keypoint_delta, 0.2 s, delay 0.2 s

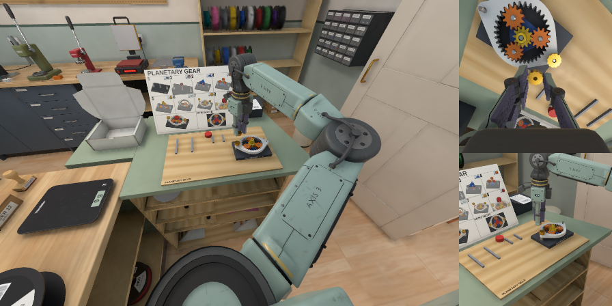R 41 392 535, 0 100 0, -73 0 -68, 25. Camera 491, 0 70 71, 100 0 0

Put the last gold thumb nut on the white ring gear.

R576492489489500504515500495
